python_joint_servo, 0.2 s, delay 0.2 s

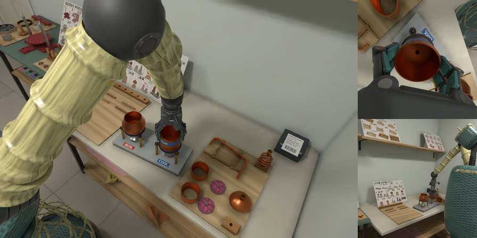R joints 155 29 -6 122 -43 -35 -12, 584 -409 162, 0 0 -100, -51 86 0, 88. Torso joints 589. Base. Camera 30 -694 913, 63 28 -72, 46 -89 5
arm.servo_j([2.708, 0.509, -0.110, 2.135, -0.746, -0.614, -0.217])
arm.gripper.move(0.088)
torso.move(0.589)
base.move(0.000, 0.000, 0.000)

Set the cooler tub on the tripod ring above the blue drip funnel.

arm.servo_j([2.706, 0.510, -0.112, 2.137, -0.750, -0.609, -0.216])
arm.gripper.move(0.103)
